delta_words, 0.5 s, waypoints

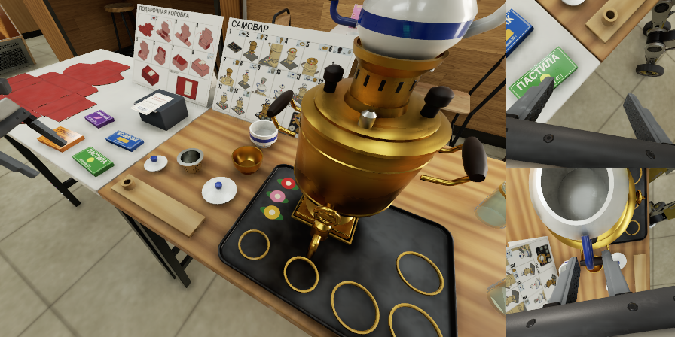R 105 36 334, 12 99 -6, -44 0 -90, 30. L -469 339 366, 49 87 0, 1 0 -100, 92. Base. Head 0 46. Camera 440, 0 72 69, 100 0 0

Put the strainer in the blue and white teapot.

R left 11 up 39 near 42 tipaway 3 ccw 18 tipleft 9 open 40 L right 0 B500500500
